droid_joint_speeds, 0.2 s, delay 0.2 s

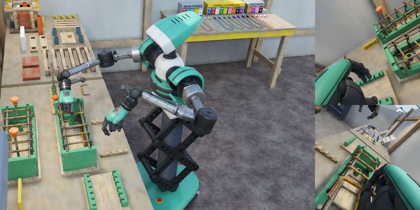R joints 77 31 -70 67 115 -63 -61, 585 -45 159, 2 25 -97, 11 96 25, 0, tips 18 36 106, 19 54 108, 7 45 63, -10 41 58, -21 39 53. L joints 88 82 -67 125 71 -78 47, 462 300 274, 0 0 -100, -100 -6 0, 41, tips 15 -19 125, 24 -74 125, 6 -74 126, -9 -40 65, -21 -39 60. Torso joints 267. Base. Camera 878 1527 1284, -38 -74 -55, -91 41 7

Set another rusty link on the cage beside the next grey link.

[-0.07, -0.11, 0.02, -0.25, 0.10, -0.16, -0.09, 1.00, 0.000, 0.000, 0.000, 0.000, 0.000, 0.000, 0.000, 0.000, 0.000, 0.000, 0.000, 0.000, 0.000, 0.000, 0.000, 0.00, 0.00, 0.00, 0.00, 0.00, 0.00, 0.00, 0.58, 0.000, 0.000, 0.000, 0.000, 0.000, 0.000, 0.000, 0.000, 0.000, 0.000, 0.000, 0.000, 0.000, 0.000, 0.000, 0.000, 0.000, 0.000, 0.00]
